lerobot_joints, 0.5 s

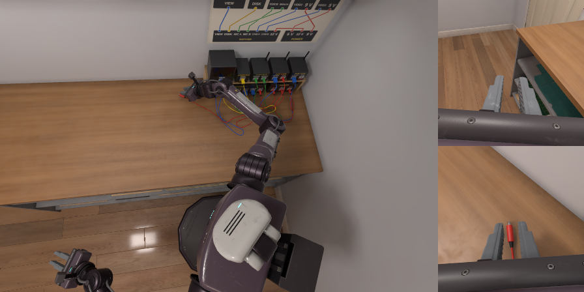R joints -22 58 28 89 -45 -17 64, 508 -586 61, 70 -10 -71, -14 -99 0, 20. L joints 20 75 -37 124 -9 -49 87, 580 299 185, 90 8 -42, 9 -100 0, 21. Torso joints 642. Base. Camera 200 19 1149, 2 -34 -94, -92 -38 12
{"right_j1.pos": -21.5, "right_j2.pos": 57.6, "right_j3.pos": 28.2, "right_j4.pos": 89.2, "right_j5.pos": -45.4, "right_j6.pos": -16.9, "right_j7.pos": 64.1, "right_grip.pos": 18, "left_j1.pos": 20.0, "left_j2.pos": 75.0, "left_j3.pos": -37.0, "left_j4.pos": 124.1, "left_j5.pos": -8.7, "left_j6.pos": -49.0, "left_j7.pos": 86.5, "left_grip.pos": 19, "t1.pos": 642.0, "forward.pos": 0.0, "left.pos": 0.0, "turn_left.pos": 0.0}

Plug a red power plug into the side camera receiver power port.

{"right_j1.pos": -20.4, "right_j2.pos": 57.2, "right_j3.pos": 25.9, "right_j4.pos": 87.7, "right_j5.pos": -43.8, "right_j6.pos": -16.1, "right_j7.pos": 62.6, "right_grip.pos": 18, "left_j1.pos": 20.0, "left_j2.pos": 75.0, "left_j3.pos": -37.0, "left_j4.pos": 124.1, "left_j5.pos": -8.8, "left_j6.pos": -49.0, "left_j7.pos": 86.5, "left_grip.pos": 19, "t1.pos": 642.0, "forward.pos": 0.0, "left.pos": 0.0, "turn_left.pos": 0.0}
